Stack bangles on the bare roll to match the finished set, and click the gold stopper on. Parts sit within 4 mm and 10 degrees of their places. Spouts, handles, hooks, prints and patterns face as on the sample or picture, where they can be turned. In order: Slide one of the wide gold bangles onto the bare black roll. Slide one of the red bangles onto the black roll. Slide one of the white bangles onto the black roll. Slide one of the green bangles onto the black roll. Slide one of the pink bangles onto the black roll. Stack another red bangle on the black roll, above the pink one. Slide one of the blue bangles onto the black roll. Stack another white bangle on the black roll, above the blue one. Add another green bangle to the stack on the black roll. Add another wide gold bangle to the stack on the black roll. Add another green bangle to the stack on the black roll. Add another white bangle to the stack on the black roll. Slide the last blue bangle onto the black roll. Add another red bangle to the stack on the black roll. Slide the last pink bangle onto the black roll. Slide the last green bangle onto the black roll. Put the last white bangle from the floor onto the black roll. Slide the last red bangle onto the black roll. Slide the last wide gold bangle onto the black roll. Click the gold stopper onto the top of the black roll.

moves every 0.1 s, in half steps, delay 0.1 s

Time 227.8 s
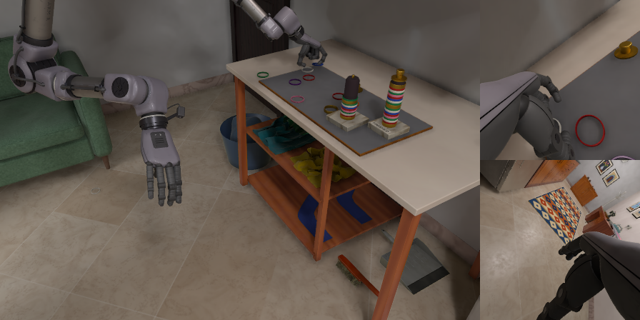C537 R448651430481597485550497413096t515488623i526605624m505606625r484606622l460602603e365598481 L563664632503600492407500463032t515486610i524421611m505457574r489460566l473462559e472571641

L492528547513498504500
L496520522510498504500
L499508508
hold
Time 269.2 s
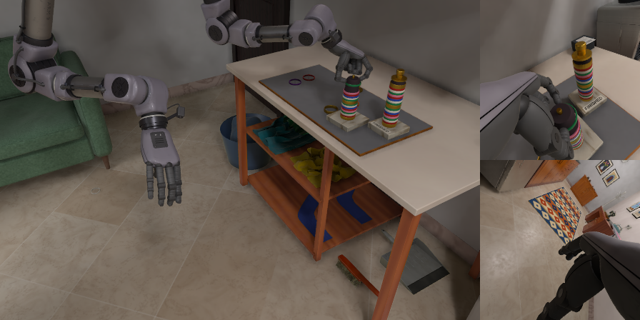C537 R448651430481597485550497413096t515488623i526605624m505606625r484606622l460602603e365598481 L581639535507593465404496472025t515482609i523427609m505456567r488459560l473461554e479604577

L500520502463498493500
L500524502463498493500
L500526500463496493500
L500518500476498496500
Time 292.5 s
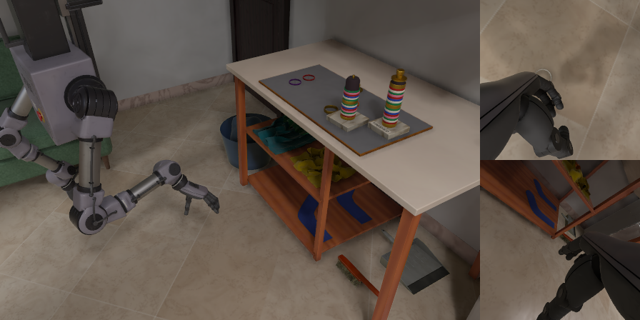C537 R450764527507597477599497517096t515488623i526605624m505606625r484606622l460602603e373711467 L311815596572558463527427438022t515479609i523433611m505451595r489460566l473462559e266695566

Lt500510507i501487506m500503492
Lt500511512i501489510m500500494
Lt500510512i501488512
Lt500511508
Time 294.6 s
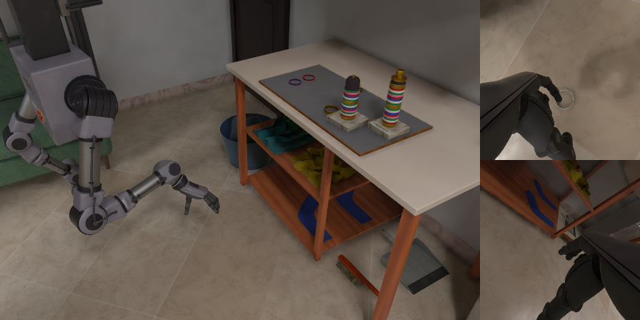C537 R450764527507597477599497517096t515488623i526605624m505606625r484606622l460602603e373711467 L302823609545583468560445442034t515487612i524419615m505456574r489460566l473462559e274702568

L493528515514484533500t500499500i500501500
L494530511516486533500t500494499i499506498m500500498r500500498l500500498
L497530508516490533500t500501500i500500499m500501500r500500501l500500501
L499530504517492531500t500497499i500502499m500500499r500500499l500500499
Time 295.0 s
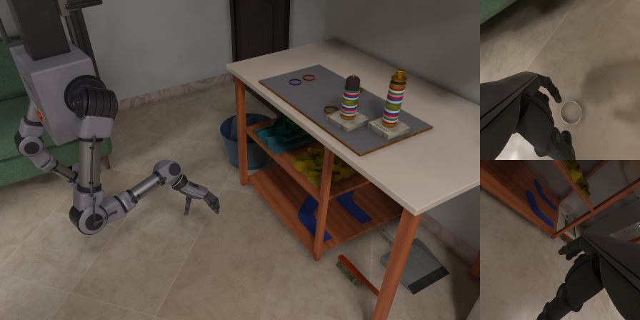C537 R450764527507597477599497517096t515488623i526605624m505606625r484606622l460602603e373711467 L299829613527594481576467444030t515485611i524423613m505456574r489460565l473462559e284708568

L501526504516494527500t500503499i500497499m500500501r500500501l500500501
L502524502514498525500t500502499
L500520502511500520500i500498499
L500516500507502517500
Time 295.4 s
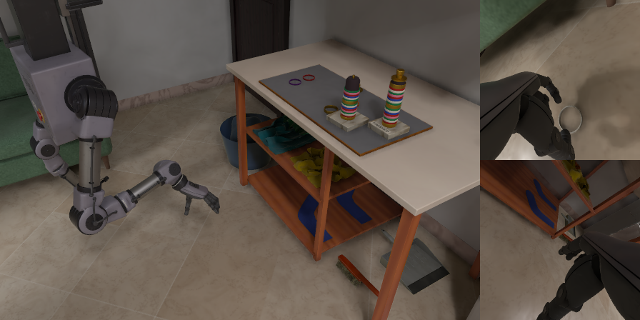C537 R450764527507597477599497517096t515488623i526605624m505606625r484606622l460602603e373711467 L299835614507599493583490445030t515485610i524422612m505457574r489460566l473463559e296714572

L500512498504502513500
L500508498503500509500
L500504500501500504500
hold
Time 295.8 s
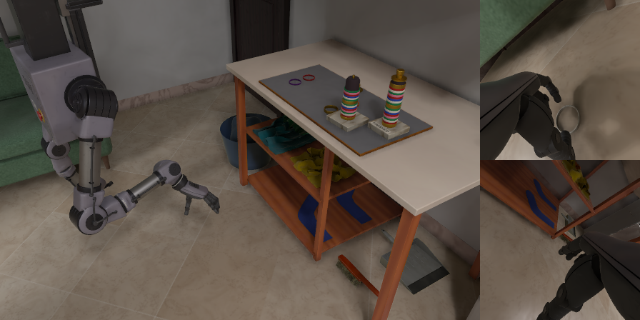C537 R450764527507597477599497517096t515488623i526605624m505606625r484606622l460602603e373711467 L298838614498600497583500444032t515486610i524422611m505457574r489460566l473462559e304716575

hold
hold
hold
L500508500
L498516500
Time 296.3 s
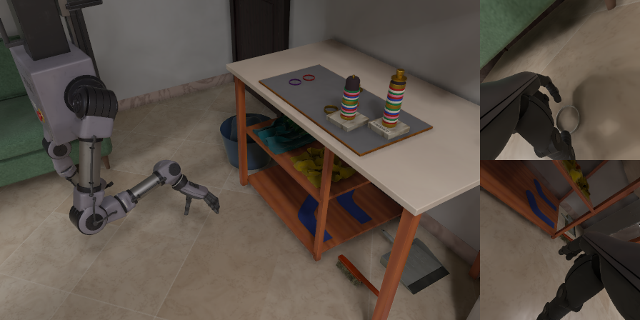C537 R450764527507597477599497517096t515488623i526605624m505606625r484606622l460602603e373711467 L298838614497600497583501444032t515486610i524421611m505457574r489460566l473462559e304716576

L500520502
L500518502
L502510500
L500504498
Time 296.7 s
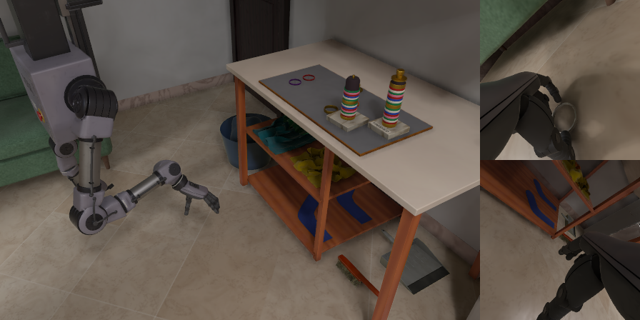C537 R450764527507597477599497517096t515488623i526605624m505606625r484606622l460602603e373711467 L298842614497600497583501444032t515486610i524421611m505457574r489460566l473462559e309718580

hold
hold
L500504498t500498499i500502499
Lt500495499i500505499
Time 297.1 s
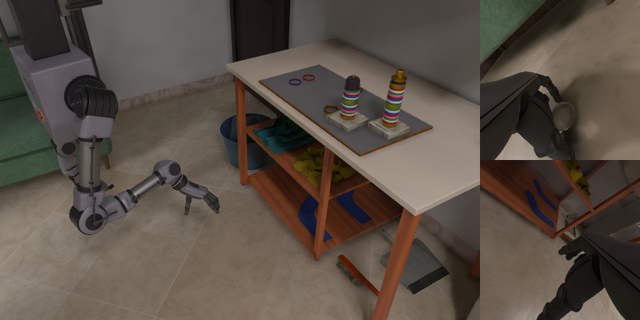C537 R450764527507597477599497517096t515488623i526605624m505606625r484606622l460602603e373711467 L298842614497600497583501444032t515486610i524421611m505457574r489460566l473462559e310718581

L500506498t500495499
Li499505499
Lt500499500i500501500
Lt501498500i500502500m500500497r500500498l500500498
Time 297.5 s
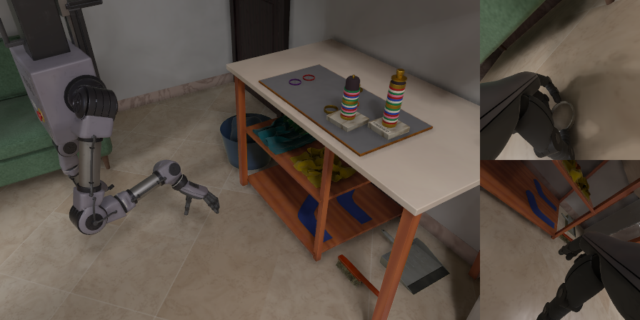C537 R450764527507597477599497517096t515488623i526605624m505606625r484606622l460602603e373711467 L298843614497600497583501444029t515484608i524423609m505457574r489460566l473462559e311718582

Lr500500497
Lt501497500i500503500m500500497l500500497
L500496498500500500500m500500497r500500497
L500488498
L500476498t500496500i500504500m500500497r500499498l500499498
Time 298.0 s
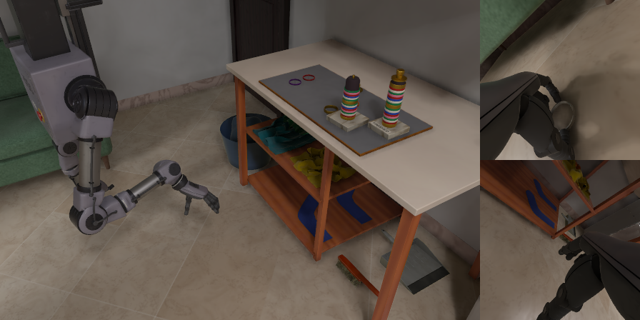C537 R450764527507597477599497517096t515488623i526605624m505606625r484606622l460602603e373711467 L298842614497600497583501444028t516484608i524424609m505456570r489460563l473462556e311718582

L504462501500502500500i500504499r500499498
L513438508500508500500
L525418519500516500500
L541410532500526500500
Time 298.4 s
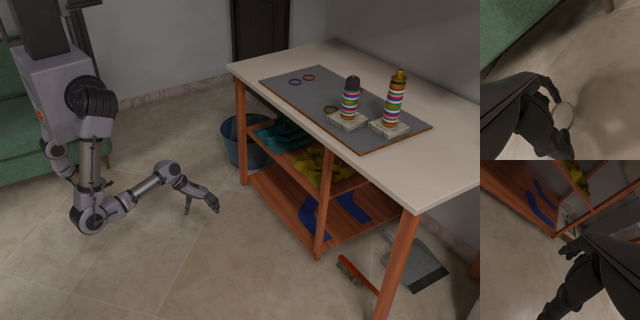C537 R450764527507597477599497517096t515488623i526605624m505606625r484606622l460602603e373711467 L299834615497600497582501442028t515483609i523425610m505456568r488459560l473462555e301715572

L554416542502534498500
L563420548502538498500
L567418548502540498500
L565420548502538498500
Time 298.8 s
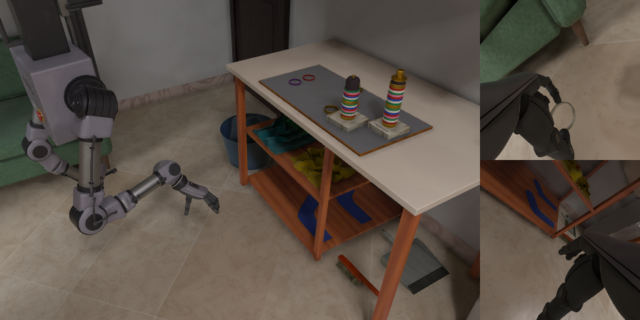C537 R450764527507597477599497517096t515488623i526605624m505606625r484606622l460602603e373711467 L309816622497600498567500426028t515483609i523425610m505456568r488459560l473462555e291709563

L561422545502538498500
L563420548502538498500
L561420545500538500500
L563420548500538500500
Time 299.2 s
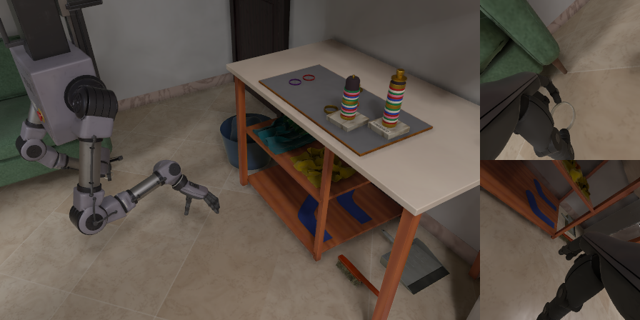C537 R450764527507597477599497517096t515488623i526605624m505606625r484606622l460602603e373711467 L323799632497600499545501410028t515483609i523425610m505456568r488459560l473462555e288707561

L563420548500538498500
L563420548500538498500
L561420545500538498500
L561422545500538498500
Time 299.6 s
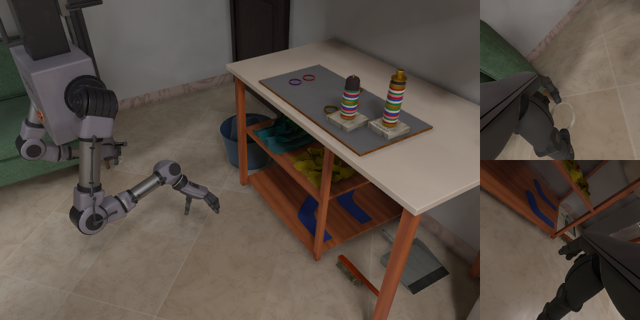C537 R450764527507597477599497517096t515488623i526605624m505606625r484606622l460602603e373711467 L336782642498600500518500402028t515483609i523425610m505456567r488459560l473462555e287707562

L561422545500538498500
L561422545500538498500
L561422547500538498500
L559424545500536500500
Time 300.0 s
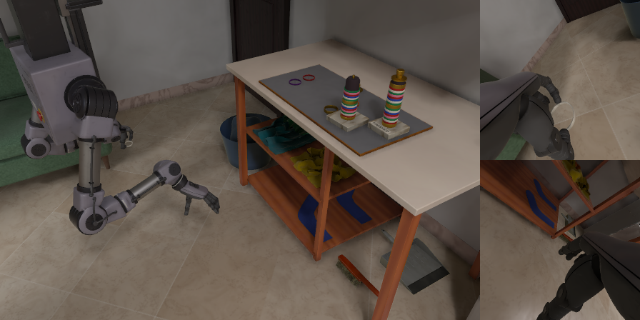C537 R450764527507597477599497517096t515488623i526605624m505606625r484606622l460602603e373711467 L349765651499600500490500400028t515483609i523425610m505456567r488459560l473462555e289710569

L557424543500534500500
L548436537500530500500
L538452529500524498500
L522474514
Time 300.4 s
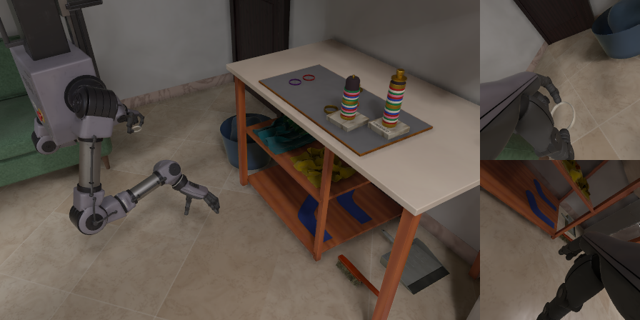C537 R450764527507597477599497517096t515488623i526605624m505606625r484606622l460602603e373711467 L361750660500600501467500406028t515483609i523425610m505456567r488459560l473462555e292714583

L506492503500504500500
hold
hold
hold
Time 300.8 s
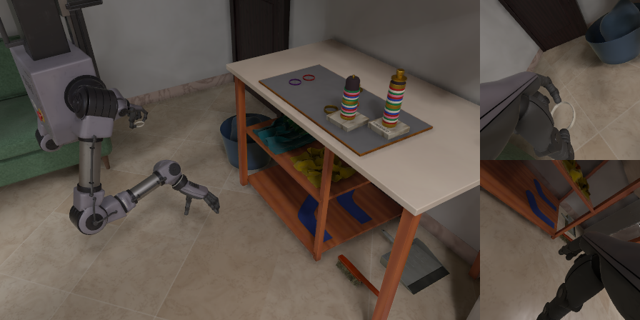C537 R450764527507597477599497517096t515488623i526605624m505606625r484606622l460602603e373711467 L363747662500600501461501408028t515483609i523425610m505456567r488459560l473462555e293714587

hold
hold
L500502502
hold
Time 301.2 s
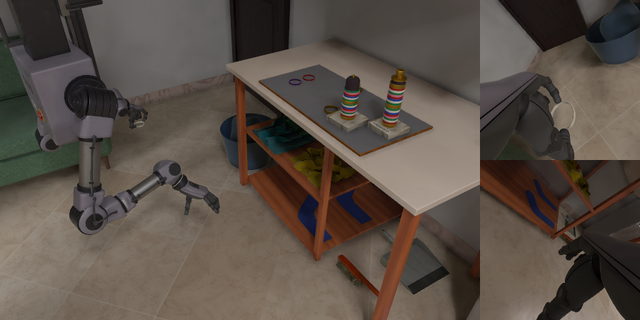C537 R450764527507597477599497517096t515488623i526605624m505606625r484606622l460602603e373711467 L363747662500600501461501408028t515483609i523425610m505456567r488459560l473462555e293714587

hold
hold
R500498500 L500498500
R500494500e500494500 L500492500e502494500
R500488500e500486500 L500486500e502486500
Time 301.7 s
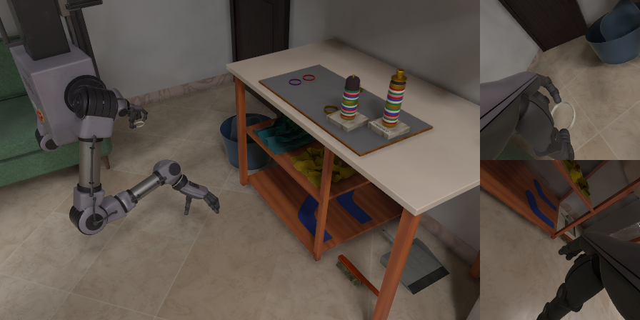C537 R450764527507597477599497516096t515488623i526605624m505606625r484606622l460602603e373711467 L363747662500600501461501408028t515483609i523425610m505456567r488459560l473462555e293714587

R500480500e500478500 L500480500e502478500
R500474500e500472500 L500474500e502474500
R500466500e500466500 L500468500e502466500
R500460500e500460500 L500462500e502460500
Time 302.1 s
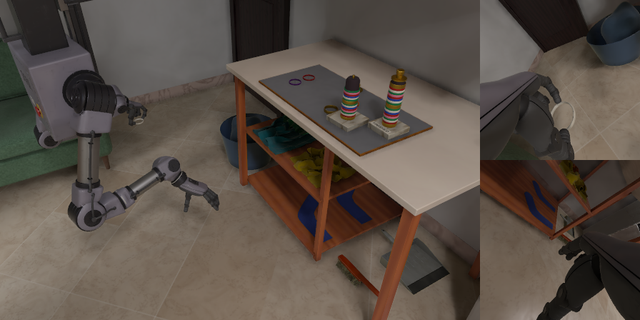C537 R450759527507597477599497517096t515488623i526605624m505606625r484606622l460602603e373707467 L363742662500600501461501408028t515483609i523425610m505456567r488459560l473462555e293710587

R500454500e500456500 L500454500e500456500
R500450500e502456498 L500450500e502456502
R500448500e502456498 L500446500e501458504
R500452500e502458500 L500452500e502458502
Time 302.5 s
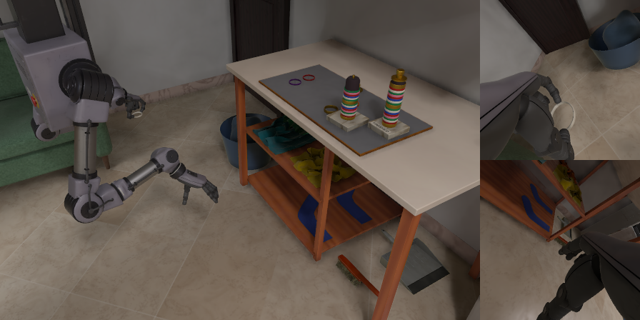C537 R450749527507597477599497517096t515488623i526605624m505606625r484606622l460602603e373698467 L363732662500600501461501408028t515483609i523425610m505456567r488459560l473462555e293701587

R500456500e500458500 L500456500e500458500
R500458500e500458500 L500458500e500458500
R500458500e500458500 L500458500e500458500
R500462500e500458502 L500462500e500458500
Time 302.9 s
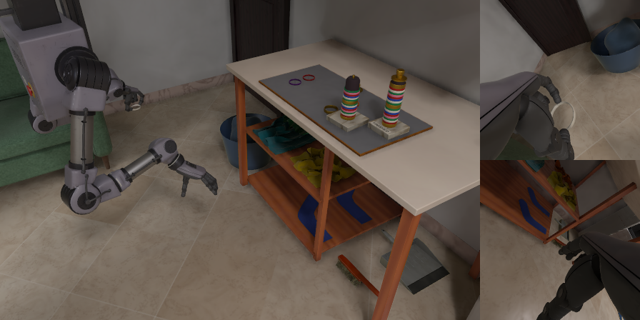C537 R450739527507597477599497517096t515488623i526605624m505606625r484606622l460602603e374689466 L363722662500600501461501408028t515483609i523425610m505456567r488459560l473462555e293692588

R500460500e500458500 L500460500e500458500
R500460500e500458500 L500460500e500458500
R500458500e500458500 L500456500e502458500
R500460500e500458500 L500458500e500458500
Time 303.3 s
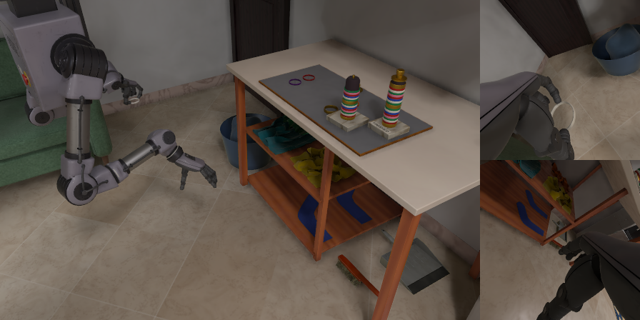C537 R450731527507597477599497517096t515488623i526605624m505606625r484606622l460602603e374680466 L363714662500600501461501408028t515483609i523425610m505456567r488459560l473462555e293684588

R500456500e500458500 L500456500e500458500
R500458500e500458500 L500458500e500458500
R500458500e500458500 L500458500e500458500
R500460500e500458502 L500462500e500458500
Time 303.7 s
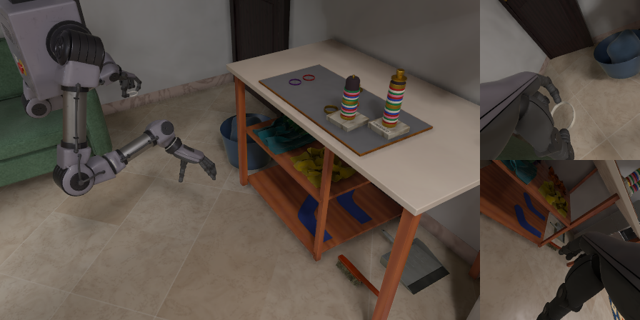C537 R450721527507597477599497517096t515488623i526605624m505606625r484606622l460602603e374671466 L363704662500600501461501408028t515483609i523425610m505456567r488459560l473462555e293675588

R500456500e500458500 L500458500e500458500
R500456500e500458500 L500456500e500458500
R500458500e500458500 L500456500e502458500
R500460500e500458500 L500460500e500458500
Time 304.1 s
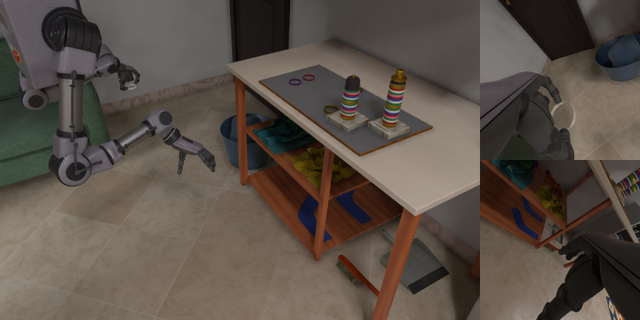C537 R450712527507597477599497517096t515488623i526605624m505606625r484606622l460602603e374662466 L363696662500600501461501408028t515483609i523425610m505456567r488459560l473462555e293666588

R500460500e500458502 L500460500e500458500
R500456500e500456500 L500456500e500456500
R500458500e500456500 L500458500e500456500
R500458500e500458500 L500458500e500458500
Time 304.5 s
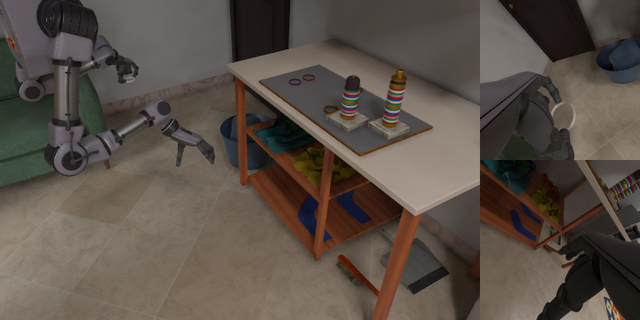C537 R450703527507597477599497517096t515488623i526605624m505606625r484606622l460602603e374653467 L363687662500600501461501408028t515483609i523425610m505456567r488459560l473462555e293657588

R500460500e500458500 L500460500e500460500
R500456500e500458500 L500456500e500458500
R500458500e500458500 L500458500e500458500
R500456500e500458500 L500456500e500458500
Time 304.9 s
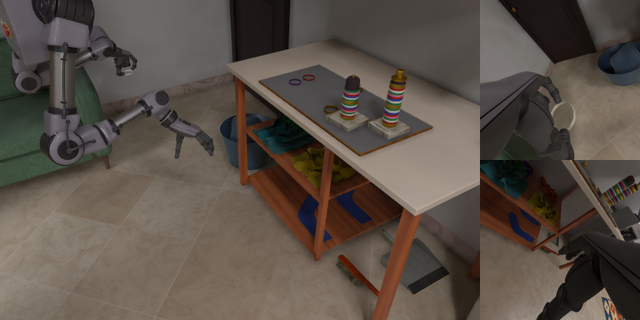C537 R450695527507597477599497516096t515488623i526605624m505606625r484606622l460602603e374644467 L363678662500600501461501408028t515483609i523425610m505456567r488459560l473462555e293648588

R500462500e500460502 L500462500e500460500
R500462500e500460502 L500462500e500460500
R500460500e500460500 L500460500e500460500
R500458500e500460500 L500458500e500460500
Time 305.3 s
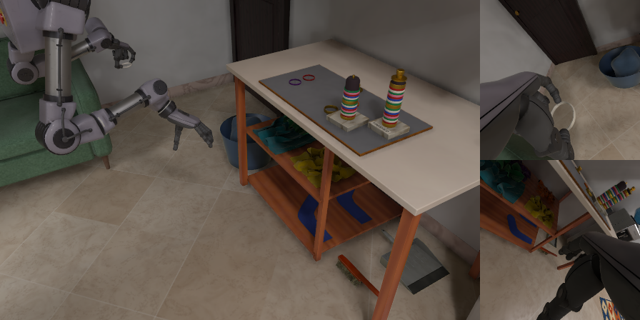C537 R450686527507597477599497516096t515488623i526605624m505606625r484606622l460602603e374636467 L363669662500600501461501408028t515483609i523425610m505456567r488459560l473462555e293639588

R500458500e500458500 L500458500e500460500
R500458500e500458500 L500458500e500458500
R500460500e500458500 L500460500e500458500
R500460500e500458500 L500460500e500458500
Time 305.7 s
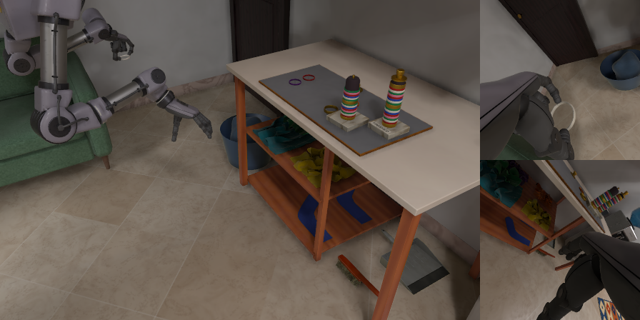C537 R450677527507597477599497517096t515488623i526605624m505606625r484606622l460602603e374627467 L363660662500600501461501408028t515483609i523425610m505456567r488459560l473462555e293630588

R500460500e500458502 L500460500e500458498
R500466500e498458502 L500466500e500458498
R500472500e497462504 L500472500e501460496
R500480500e498474502 L500482500e500472498
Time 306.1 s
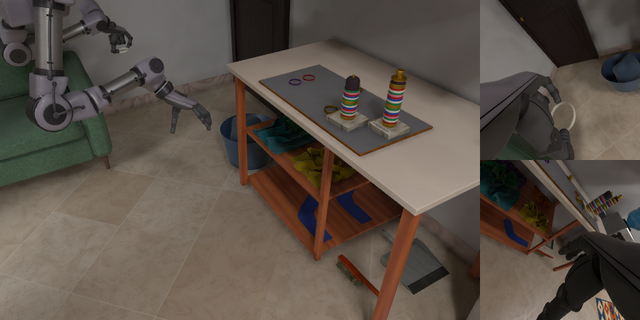C537 R450669527507597477599497517096t515488623i526605624m505606625r484606622l460602603e373618467 L363653663500600501461501408028t515483609i523425610m505456567r488459560l473462555e293621587

R500486500e500486500 L500488500t501496499i500503500e500486500
Re500494500 L500492500e500494500
hold
hold
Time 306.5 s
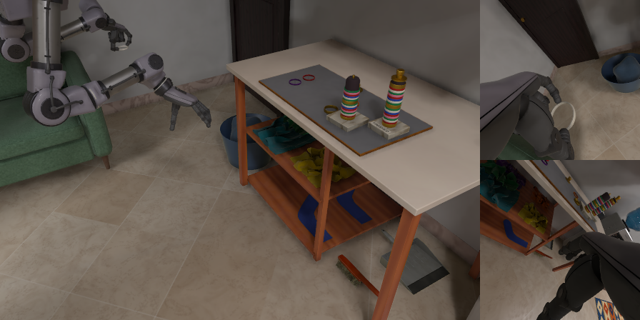C537 R450667527507597477599497517096t515488623i526605624m505606625r484606622l460602603e373614467 L363651662500600501461501408027t515483609i524424610m505456567r488459560l473462555e293617587

hold
hold
B502496499
B505490497
B509484494
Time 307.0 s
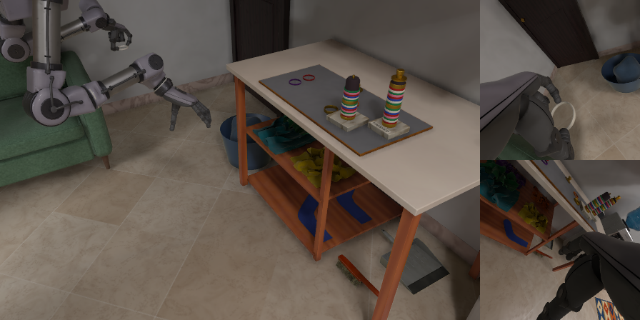C537 R450668526507597477599497516096t515488623i526605624m505606625r484606622l460602603e373614467 L364650662500600501461501408027t515483608i524424610m505456567r488459560l473462555e293617587

B512478492
B515472490
B518467489
B520461487
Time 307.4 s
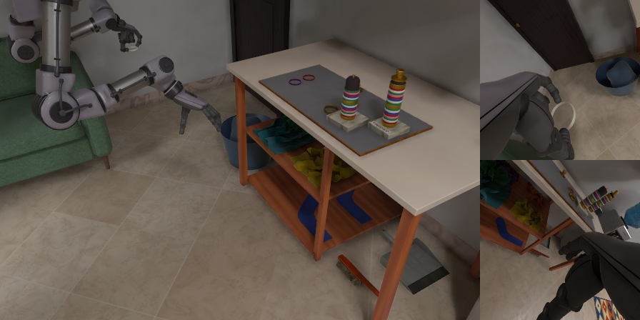C537 R460667519506597477599497514096t515488623i526605624m505606625r484606622l460602603e381614462 L377650657500600501459501409027t515483608i524424610m505456567r488459560l473462555e303617584

B522457485
L503500496 B525453484
B528448482
B529445481
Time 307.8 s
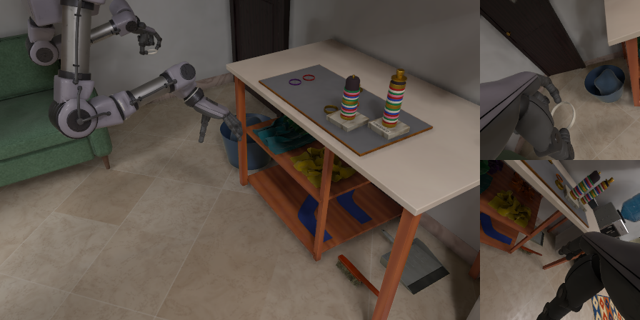C537 R478667505505597476599497509096t515488623i526605624m505606625r484606622l460602603e396614452 L401650646500600501455501411027t515483608i524424610m505456567r488459560l473462555e323617577

B530442480
B532438479
B532437478
B534434477
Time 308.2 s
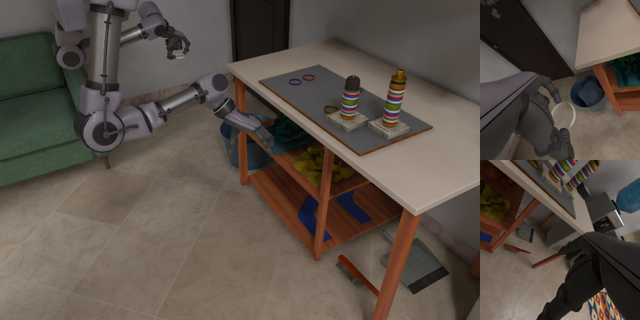C537 R502667485504597476600497504096t515488623i526605624m505606625r484606622l460602603e415614438 L433650630500600501449501414027t515483608i524424610m505456567r488459560l473462555e350617566

B534434478
B535432477
B535432477
B534434477
